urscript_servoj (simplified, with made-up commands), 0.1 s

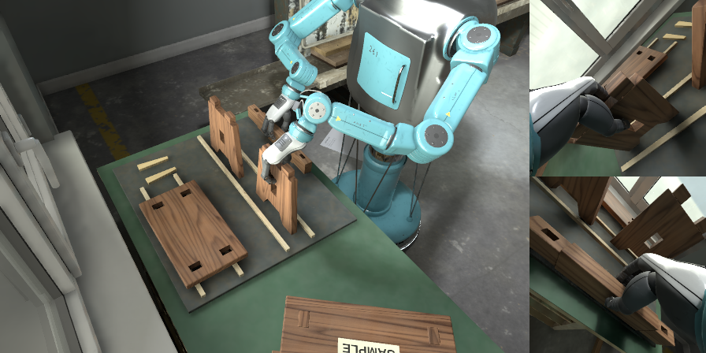R joints 47 32 -67 117 14 -87 69, 459 -105 54, 0 0 -100, 100 0 0, 22, tips 15 27 124, 20 64 125, 4 65 125. L joints 70 26 -58 86 36 -79 47, 629 143 167, 0 0 -100, -100 3 0, 14, tips 15 -30 124, 16 -59 125, 5 -59 124. Torso joints 284. Base. Camera 1069 787 986, -37 -58 -73, -85 53 0
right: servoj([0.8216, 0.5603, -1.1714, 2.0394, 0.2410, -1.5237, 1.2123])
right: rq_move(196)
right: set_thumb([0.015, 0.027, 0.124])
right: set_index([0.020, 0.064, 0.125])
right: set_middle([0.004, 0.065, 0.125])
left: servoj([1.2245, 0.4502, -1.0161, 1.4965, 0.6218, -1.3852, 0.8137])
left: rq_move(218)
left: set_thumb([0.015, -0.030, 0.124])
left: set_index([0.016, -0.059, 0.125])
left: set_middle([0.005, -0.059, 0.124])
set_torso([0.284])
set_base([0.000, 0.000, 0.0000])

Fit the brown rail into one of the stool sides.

right: rq_move(235)
right: set_thumb([0.018, 0.055, 0.114])
right: set_index([0.020, 0.045, 0.118])
right: set_middle([0.004, 0.056, 0.121])
left: servoj([1.2362, 0.4502, -1.0106, 1.5025, 0.6295, -1.4008, 0.8116])
left: rq_move(255)
left: set_thumb([0.019, -0.059, 0.113])
left: set_index([0.019, -0.038, 0.117])
left: set_middle([0.004, -0.052, 0.121])
